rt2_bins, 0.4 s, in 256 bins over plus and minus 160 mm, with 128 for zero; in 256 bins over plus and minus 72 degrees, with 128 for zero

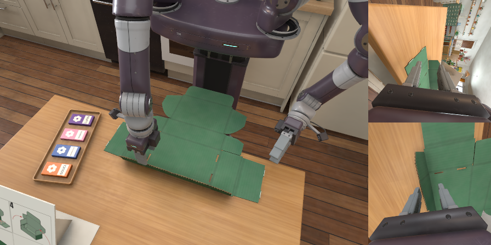R 472 -75 94, -1 0 -100, -100 0 1, 44. L 332 295 75, 89 -28 -37, 32 -21 92, 41. Base. Camera 813 163 741, -59 -21 -78, -35 94 1

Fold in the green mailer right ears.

0 107 64 152 134 128 128 135 63 88 97 111 106 94 143 128 128 128
